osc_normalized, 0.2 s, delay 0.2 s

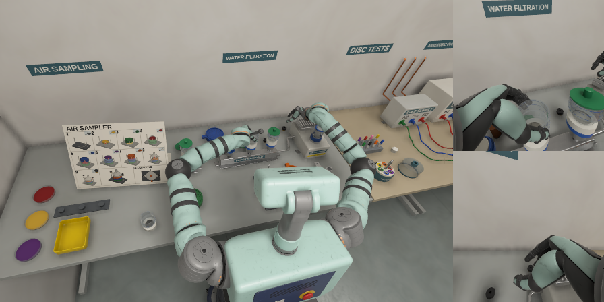R 685 -325 206, 29 47 -84, 86 -52 0, 18, tips 13 18 105, 13 61 105, 6 37 63. L 619 -112 179, 10 -62 -78, -99 -13 -2, 50, tips 18 -8 104, 18 -71 105, 4 -71 105. Base. Camera -136 251 996, 63 -20 -75, -24 -97 6

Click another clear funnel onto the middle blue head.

[-0.004, 0.001, 0.003, 0.000, 0.000, 0.000, 0.55, 0.000, 0.000, 0.000, 0.000, 0.000, 0.000, 0.000, 0.000, 0.000, -0.006, 0.003, 0.011, 0.000, 0.000, 0.000, 0.11, 0.000, 0.000, 0.000, 0.000, 0.000, 0.000, 0.000, 0.000, 0.000, 0.000, 0.000, 0.000]
